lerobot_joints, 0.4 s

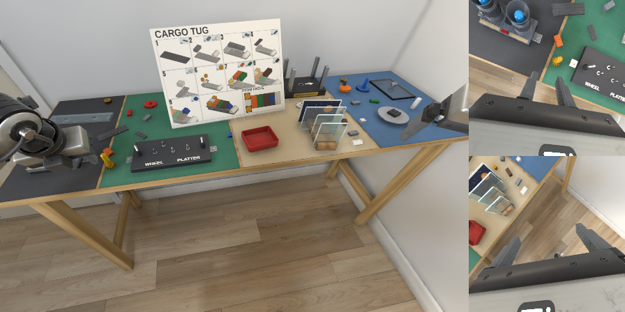R joints -8 75 29 134 -112 106 63, 344 -406 1008, 36 -22 -91, -53 -85 0, 110. L joints 30 51 -26 114 -138 95 48, 476 320 891, 42 12 -90, 27 -96 0, 36. Torso joints 391. Base. Camera 119 -8 1263, 67 -7 -74, -10 -100 0
{"right_j1.pos": -8.0, "right_j2.pos": 74.5, "right_j3.pos": 28.8, "right_j4.pos": 134.2, "right_j5.pos": -111.6, "right_j6.pos": 105.5, "right_j7.pos": 63.3, "right_grip.pos": 100, "left_j1.pos": 30.0, "left_j2.pos": 51.0, "left_j3.pos": -26.3, "left_j4.pos": 113.8, "left_j5.pos": -138.2, "left_j6.pos": 94.6, "left_j7.pos": 48.3, "left_grip.pos": 33, "t1.pos": 391.1, "forward.pos": 0.0, "left.pos": 0.0, "turn_left.pos": 0.0}

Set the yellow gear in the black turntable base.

{"right_j1.pos": -7.9, "right_j2.pos": 74.7, "right_j3.pos": 28.7, "right_j4.pos": 134.2, "right_j5.pos": -111.5, "right_j6.pos": 105.4, "right_j7.pos": 63.3, "right_grip.pos": 100, "left_j1.pos": 30.7, "left_j2.pos": 50.9, "left_j3.pos": -26.8, "left_j4.pos": 112.2, "left_j5.pos": -137.2, "left_j6.pos": 92.7, "left_j7.pos": 44.8, "left_grip.pos": 33, "t1.pos": 391.1, "forward.pos": 0.0, "left.pos": 0.0, "turn_left.pos": 0.0}
